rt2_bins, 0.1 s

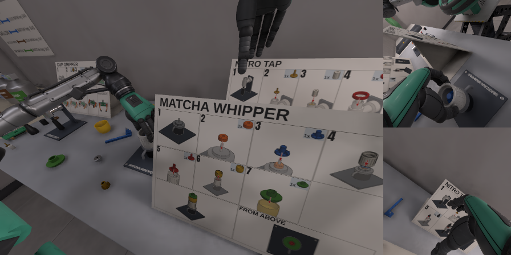R 514 45 1131, 0 0 -100, 100 0 0, 96, tips 15 -12 123, 21 106 124, 4 106 125, -13 107 122, -28 104 102. L 425 320 919, 1 0 -100, 29 96 0, 47, tips 17 -16 125, 24 -78 125, 6 -77 125, -10 -41 57, -21 -40 53. Base. Head 22 27. Camera 193 35 1204, 69 33 -64, 36 -93 -9

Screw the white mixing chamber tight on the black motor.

0 128 128 128 128 128 128 0 128 128 128 128 128 128 128 128 128 128 128 128 128 128 128 128 129 127 128 128 90 173 128 128 128 128 128 128 128 128 128 128 128 128 128 128 128 128 128 128 128 128
